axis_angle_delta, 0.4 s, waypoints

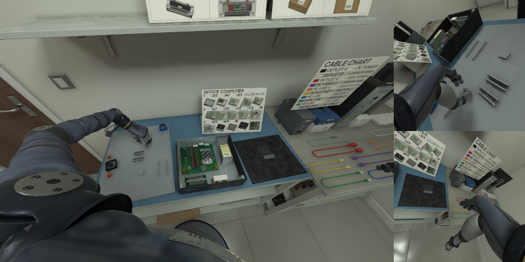R 410 -409 374, 0 0 -100, 100 0 0, 96, tips 15 -12 123, 21 106 124, 4 106 125, -13 107 122, -28 104 102. L 438 503 68, 0 0 -100, -18 98 0, 30, tips 15 -24 124, 24 -69 126, 7 -70 125, -10 -40 66, -21 -39 60. Base. Camera 122 29 727, 60 24 -76, 37 -93 0

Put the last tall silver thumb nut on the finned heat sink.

right position: 0.0 0.0 0.0
left position: 0.0 0.0 -2.5; gripper: 3.1; thumb: 0.0 0.0 0.0; index: 0.0 0.0 0.0; middle: 0.0 0.1 0.0; ring: 0.0 0.0 0.0; little: 0.1 0.0 0.0
base: 0.0 0.0 0.0
